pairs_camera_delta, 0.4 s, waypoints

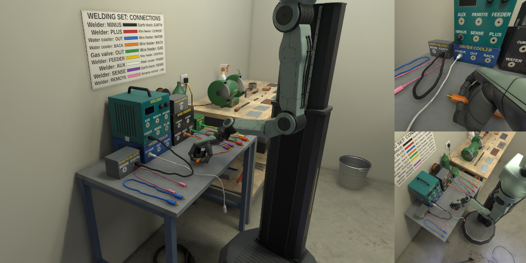R 3 165 1395, -25 96 -13, -88 -17 44, 3, tips 21 40 127, 26 70 130, 8 53 81, -13 49 73. Base. Camera 1480, 0 -93 -37

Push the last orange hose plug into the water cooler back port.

position x=-1 y=-20 z=-8 rotation rx=-0.1 ry=-0.1 rz=+0.0 grip=-3 thumb thumb_x=+3 thumb_y=+13 thumb_z=-5 index index_x=+0 index_y=-12 index_z=-6 middle middle_x=+0 middle_y=+0 middle_z=-4 ring ring_x=+0 ring_y=+2 ring_z=-5 | base forward=+0 left=+0 turn_left=+0.0
